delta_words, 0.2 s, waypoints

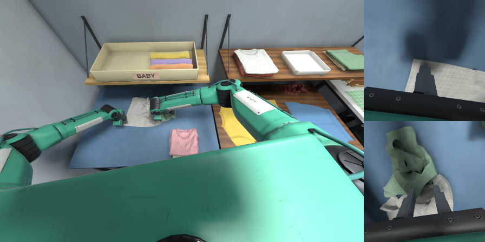R -159 729 463, -11 95 29, 1 29 -96, 35. L -420 792 446, 3 97 22, -4 -22 97, 0. Base. Camera 807, 0 87 50, 100 0 0

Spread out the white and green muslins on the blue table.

R right 8 up 13 away 3 tipaway 2 L down 2 near 1 tipaway 0 B500500500
